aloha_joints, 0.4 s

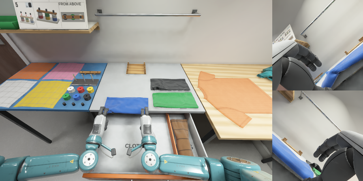R joints 38 21 -86 102 -62 -84 96, 488 -41 785, 80 -1 -61, 61 -1 80, 50, tips 15 14 125, 21 79 126, 4 80 125. L joints 42 44 -91 113 -61 -79 109, 490 163 784, 80 -1 -60, -60 1 -80, 50, tips 15 -14 124, 21 -79 126, 4 -80 125. Torso joints 236. Base. Head 0 45. Camera 179 0 1292, 71 0 -71, 0 -100 0
[0.733, 0.768, -1.587, 1.968, -1.066, -1.385, 1.900, 0.52, 0.015, -0.014, 0.124, 0.021, -0.079, 0.126, 0.004, -0.080, 0.125, 0.662, 0.373, -1.506, 1.789, -1.081, -1.457, 1.679, 0.52, 0.015, 0.014, 0.125, 0.021, 0.079, 0.126, 0.004, 0.080, 0.125, 0.236, 0.000, 0.000, 0.000, 0.001, 0.785]

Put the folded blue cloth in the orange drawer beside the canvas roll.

[0.732, 0.749, -1.583, 1.914, -1.086, -1.372, 1.932, 0.53, 0.016, -0.014, 0.124, 0.021, -0.080, 0.126, 0.004, -0.080, 0.125, 0.665, 0.367, -1.507, 1.738, -1.100, -1.432, 1.721, 0.52, 0.015, 0.014, 0.125, 0.021, 0.079, 0.126, 0.004, 0.080, 0.125, 0.236, 0.000, 0.000, 0.000, 0.003, 0.784]
